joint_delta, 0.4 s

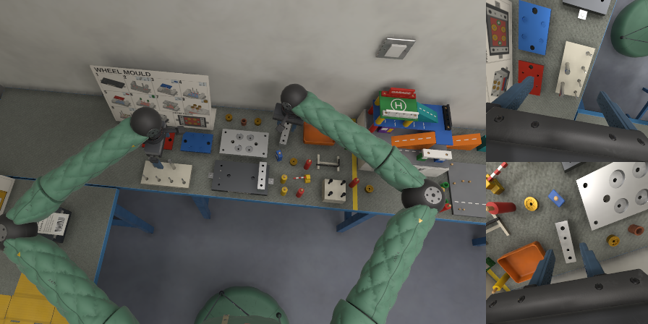R joints 95 39 -88 92 94 -95 69, 847 -174 120, 0 0 -100, 26 96 0, 44. L joints 97 54 -79 110 -81 103 -38, 716 270 201, 0 0 -100, -99 10 0, 110. Torso joints 497. Base. Camera 280 -7 1248, 35 0 -94, 0 -100 0

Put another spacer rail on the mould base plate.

R478499488485476526488500 L501500501500501501500500 B500500500
